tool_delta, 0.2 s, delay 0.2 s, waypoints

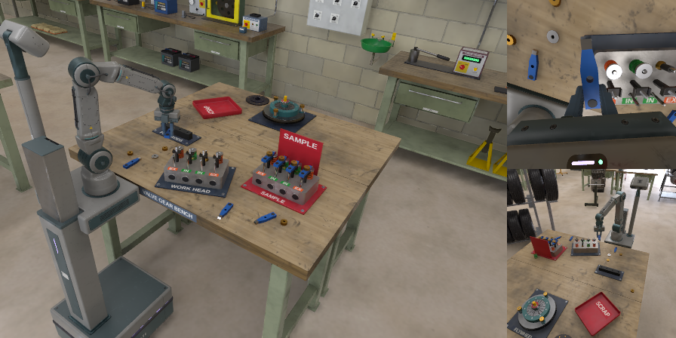R -354 880 1607, -1 100 0, 100 1 -10, 24. Base. Camera 2050, 3 55 83, 100 -6 0

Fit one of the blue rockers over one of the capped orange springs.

R439544501500499504489 B500500500
